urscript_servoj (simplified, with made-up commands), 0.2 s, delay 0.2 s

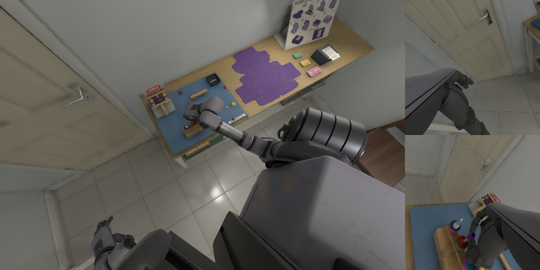R joints -13 12 118 13 -67 -2, 408 -305 965, 0 0 -100, 99 13 0, 4, tips 15 31 108, 22 56 110, 5 44 66, -12 41 59, -27 39 54. L joints -14 6 128 4 -77 4, 390 290 1015, 0 0 -100, -100 0 0, 96, tips 15 12 123, 26 -105 124, 5 -106 125, -16 -106 122, -40 -102 103. Torso joints 626. Base. Camera 187 -45 1710, 16 -27 -95, -86 -51 0
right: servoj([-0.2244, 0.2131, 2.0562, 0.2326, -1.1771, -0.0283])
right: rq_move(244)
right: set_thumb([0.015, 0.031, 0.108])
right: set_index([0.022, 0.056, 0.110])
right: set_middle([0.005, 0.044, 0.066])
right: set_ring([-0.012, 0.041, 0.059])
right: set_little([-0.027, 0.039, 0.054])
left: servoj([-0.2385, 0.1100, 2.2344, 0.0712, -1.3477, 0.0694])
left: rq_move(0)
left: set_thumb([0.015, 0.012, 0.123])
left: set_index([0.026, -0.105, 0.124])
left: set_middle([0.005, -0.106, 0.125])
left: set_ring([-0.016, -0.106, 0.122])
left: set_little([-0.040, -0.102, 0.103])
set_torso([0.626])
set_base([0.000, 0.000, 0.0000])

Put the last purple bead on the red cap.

right: servoj([-0.2263, 0.2097, 2.0407, 0.2310, -1.1600, -0.0342])
right: rq_move(255)
right: set_thumb([0.016, 0.035, 0.107])
right: set_index([0.022, 0.053, 0.108])
right: set_ring([-0.011, 0.041, 0.059])
left: servoj([-0.2384, 0.1090, 2.2343, 0.0709, -1.3478, 0.0689])
